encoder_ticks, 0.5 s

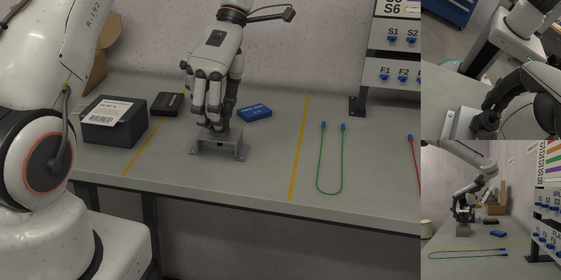R joints 9 40 80 -40 120 142, 548 -94 945, -1 -1 -100, -98 21 0, 34, tips 22 39 176, 34 94 178, 9 95 178, -15 61 79, -31 59 72. Torso joints 539. Camera -302 -378 1418, 81 29 -51, 34 -94 0
2149,2498,2962,1597,3414,3668,34,22,39,176,34,94,178,9,95,178,-15,61,79,-31,59,72,539

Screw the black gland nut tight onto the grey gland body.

2196,2498,2961,1709,3394,3812,39,21,36,177,34,97,178,9,97,178,-15,61,79,-30,59,72,539
